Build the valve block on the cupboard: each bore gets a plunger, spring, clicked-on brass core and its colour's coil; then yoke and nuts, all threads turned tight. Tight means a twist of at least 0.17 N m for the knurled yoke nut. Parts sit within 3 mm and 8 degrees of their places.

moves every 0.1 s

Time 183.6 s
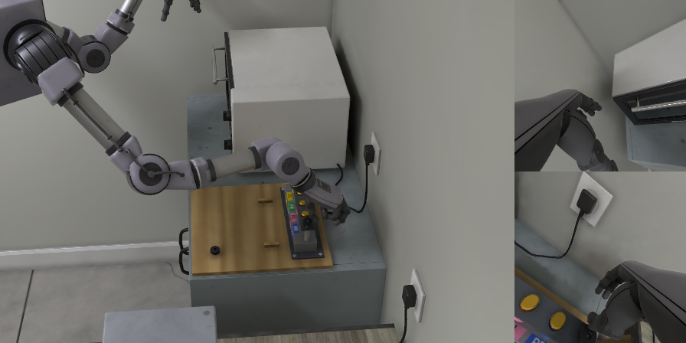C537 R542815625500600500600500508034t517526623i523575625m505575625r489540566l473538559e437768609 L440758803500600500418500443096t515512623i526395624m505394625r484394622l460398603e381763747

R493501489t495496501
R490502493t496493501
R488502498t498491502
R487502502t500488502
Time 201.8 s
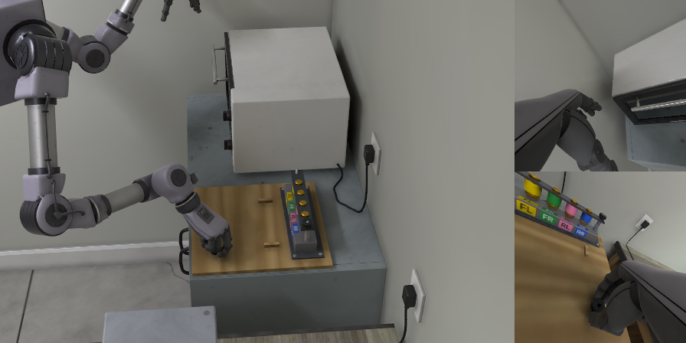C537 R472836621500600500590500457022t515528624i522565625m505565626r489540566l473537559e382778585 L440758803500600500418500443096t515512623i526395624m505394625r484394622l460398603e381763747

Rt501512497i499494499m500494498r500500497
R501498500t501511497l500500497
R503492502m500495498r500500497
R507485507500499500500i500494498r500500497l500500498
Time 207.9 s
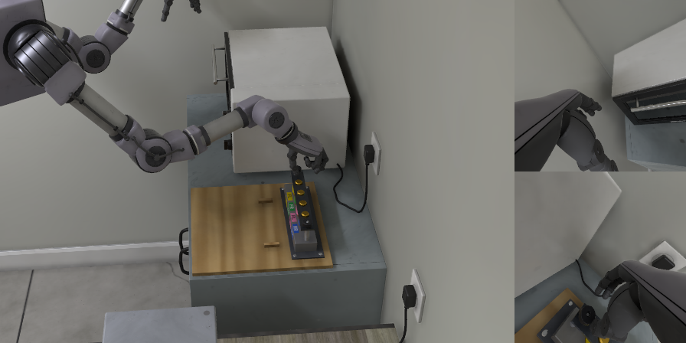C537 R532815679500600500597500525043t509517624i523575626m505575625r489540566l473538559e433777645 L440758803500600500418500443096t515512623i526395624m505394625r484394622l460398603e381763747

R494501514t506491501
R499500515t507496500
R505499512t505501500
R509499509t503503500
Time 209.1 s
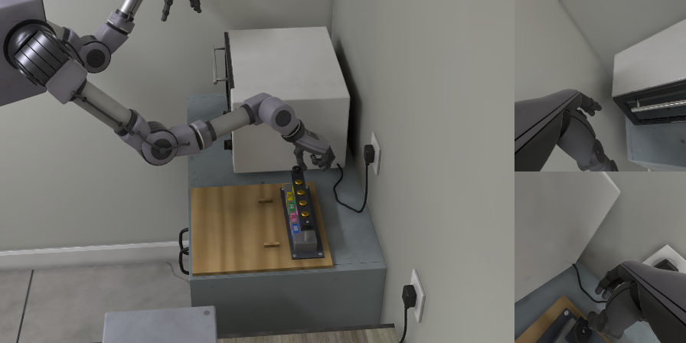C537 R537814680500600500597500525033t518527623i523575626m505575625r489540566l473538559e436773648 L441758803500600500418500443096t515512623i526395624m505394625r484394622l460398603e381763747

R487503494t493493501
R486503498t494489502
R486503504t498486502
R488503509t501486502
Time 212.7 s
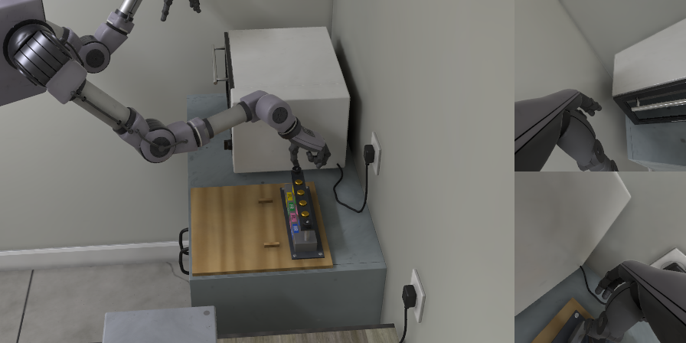C537 R535816685499600501597500525042t519518624i523575626m505575625r489540566l473538559e435774652 L440758803500600500418500443096t515512623i526395624m505394625r484394622l460398603e381763747

R510499489t497507499
R505500486
R500500485t495501500
R494501488t497497501
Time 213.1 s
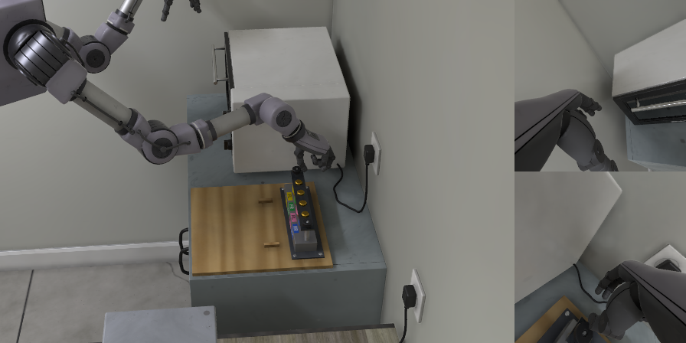C537 R537815680500600500597500525034t515526623i523575626m505575625r489540566l473538559e437773649 L440758803500600500418500443096t515512623i526395624m505394625r484394622l460398603e381763747

R490501491t498495501
R488501496t498492501
R486502500t500489502
R486502506t501487502
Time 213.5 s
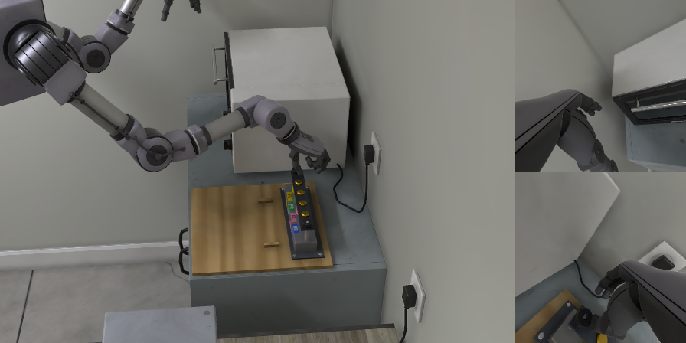C537 R534815678500600500597500525034t511526623i523575626m505575625r489540566l473538559e433776645 L440758803500600500418500443096t515512623i526395624m505394625r484394622l460398603e381763747

R488502511t503487502
R494501515t506490501
R499501516t507496500
R505500513500500500500t505501500
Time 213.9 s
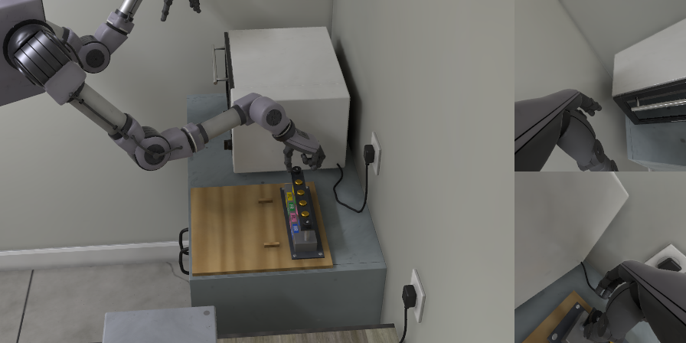C537 R530816683500600500597500525049t514511625i523575626m505575625r489540566l473538559e432777648 L440758803500600500418500443096t515512623i526395624m505394625r484394622l460398603e381763747

R509499510t503504500
R512499504t502505500
R513499499t500506499
R512500494t499506499
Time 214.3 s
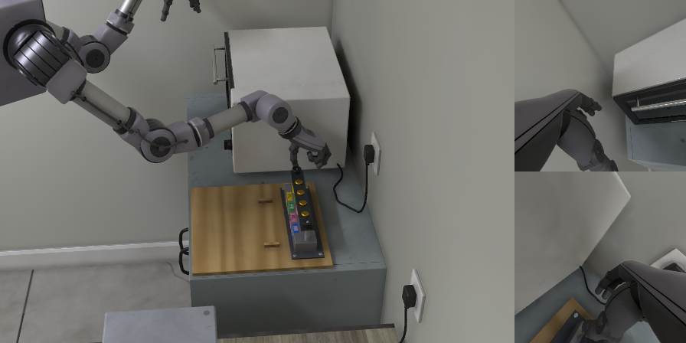C537 R535815685499600500597501525046t520514625i523575626m505575625r489540566l473538559e435773652 L440758803500600500418500443096t515512623i526395624m505394625r484394622l460398603e381763747

R510500490t497506499
R505500486t494506499
R501500484t492503500
R494501486t492499500
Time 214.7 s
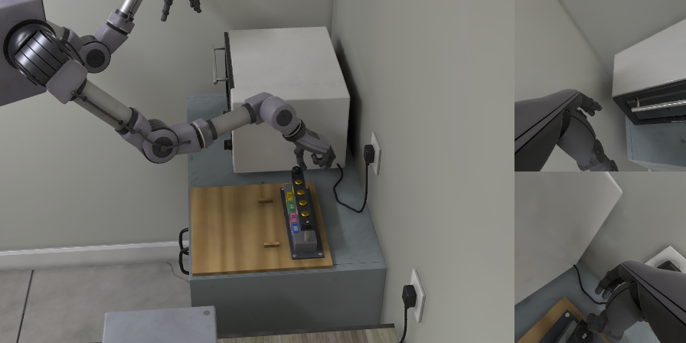C537 R537815681500600500597500525036t518524623i523575626m505575625r489540566l473538559e437772649 L440758803500600500418500443096t515512623i526395624m505394625r484394622l460398603e381763747

R489502489t494495501
R486502494t496493501
R486502499t499490501
R486502505t501489501
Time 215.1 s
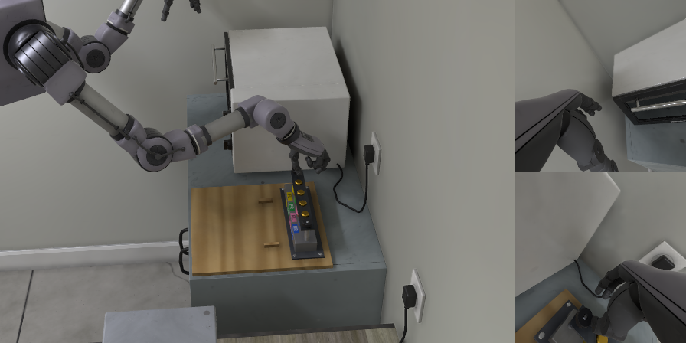C537 R533815678500600500597500526038t510522623i523575626m505575625r489540566l473538559e433776645 L440758803500600500418500443096t515512623i526395624m505394625r484394622l460398603e381763747

R489502510t503490501
R493501515t505493501
R499501515t507498501
R505500513t507502501
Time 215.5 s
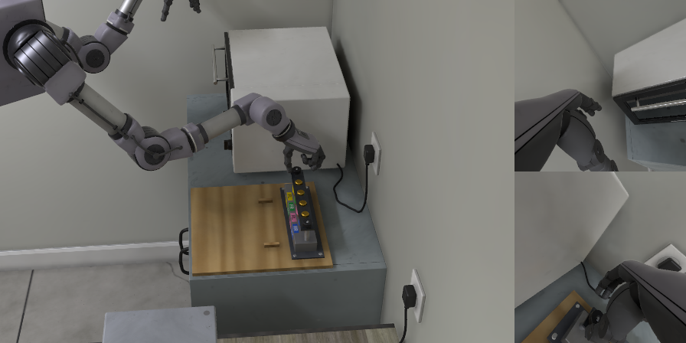C537 R530816682500600500597500526049t513511624i523575626m505575625r489540566l473538559e432777648 L440758803500600500418500443096t515512623i526395624m505394625r484394622l460398603e381763747

R509499510t505505500
R512499505t502506500
R513499500t500508500
R512500494t499508500
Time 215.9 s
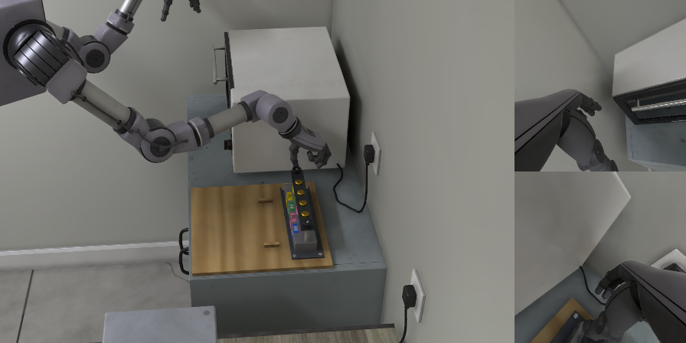C537 R535815685500600500597500525045t520515625i523575626m505575625r489540566l473538559e435773652 L440758803500600500418500443096t515512623i526395624m505394625r484394622l460398603e381763747

R509500490t497507499
R505500486t495506499
R500500484t493503499
R494501486t493498500
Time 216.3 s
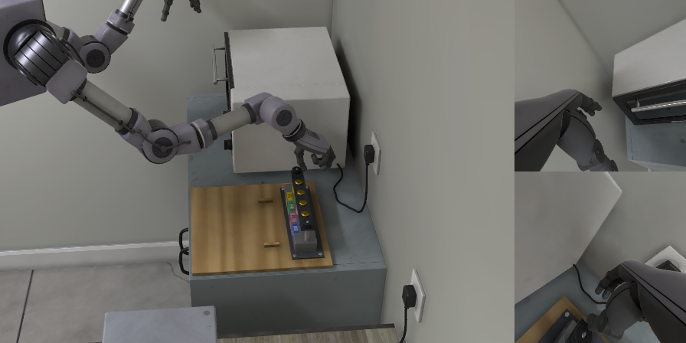C537 R537815681500600500597500525036t517524624i523575626m505575625r489540566l473538559e437773649 L440758803500600500418500443096t515512623i526395624m505394625r484394622l460398603e381763747

R489502490t495496500
R487502495t496492501
R486502499t498489502
R486502505t501488502
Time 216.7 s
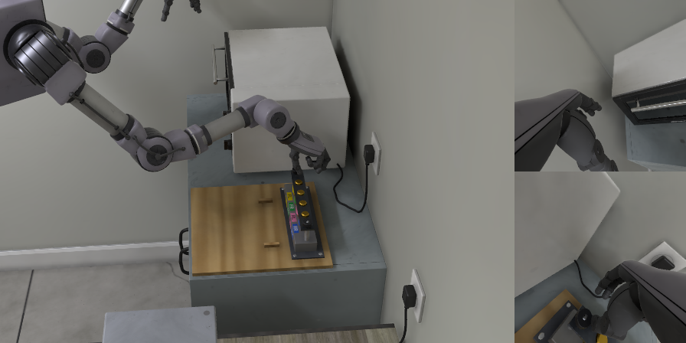C537 R534815678500600500597500525035t511525623i523575626m505575625r489540566l473538559e433776645 L440758803500600500418500443096t515512623i526395624m505394625r484394622l460398603e381763747

R487503509t503488502
R484502507t506490501
R483502503t508495500
R488501498t504500500
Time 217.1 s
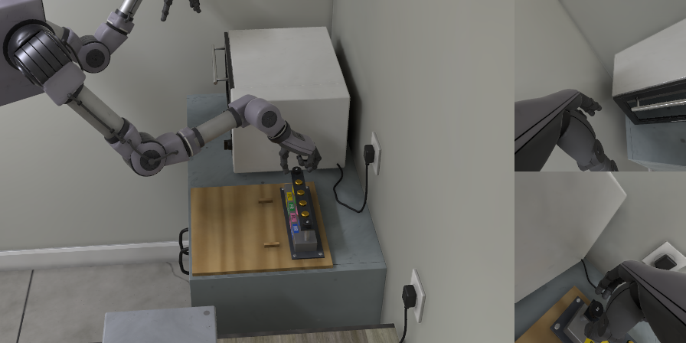C537 R527815680500600500597500526048t515512625i523575626m505575625r489540566l473538559e429779645 L440758803500600500418500443096t515512623i526395624m505394625r484394622l460398603e381763747

Rt501504500
R500499500t499505500
hold
R500500500500497500500i500497500m500498500
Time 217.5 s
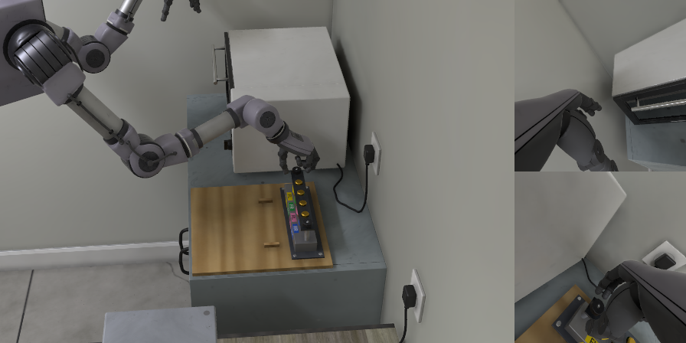C537 R526815680500600500597500526043t515517625i523575626m505575625r489540566l473538559e428780644 L440758803500600500418500443096t515512623i526395624m505394625r484394622l460398603e381763747

R499500500500482500500t500505500i499495500m500495500
R499501500500465500500t500506500m500495500
R500501499500455500500m500496500
R500500500501454500500t500503499i500497499
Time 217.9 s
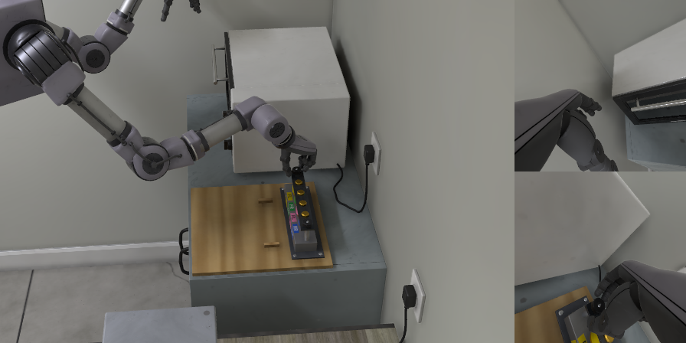C537 R526816680500600499574501568032t515522625i523570626m505570625r489540566l473538559e432777638 L440758803500600500418500443096t515512623i526395624m505394625r484394622l460398603e381763747

R500499500501453501500t501510498i500494499m500495499r500500498l500500499
R500499500501454501500t500501500i500498500m500498500r500499500l500500501
R501499500501453500500t500503500i500496500m500496500r500500501
R501499500501456500500t500501501i500497501m500496501r500500501l500500501
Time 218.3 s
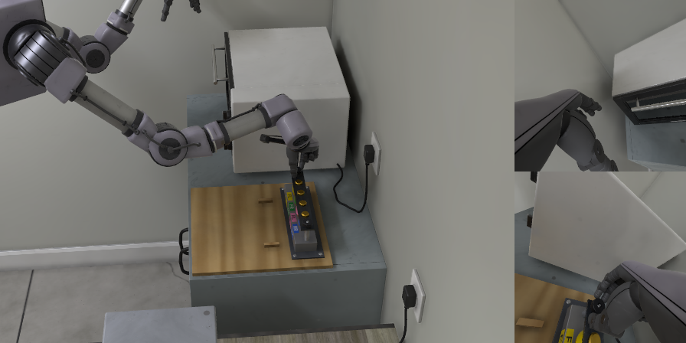C537 R526816680500600500518500598024t515526624i522566625m505566625r489540566l473538560e444767638 L440758803500600500418500443096t515512623i526395624m505394625r484394622l460398603e381763747

R500498500501471500500t500503500i500495500m500495500
R499498501500488500500t500504500i500495500m500495500
Rt499500500i499494500m500494500
Rt501509498i500494498m500495498l500500499
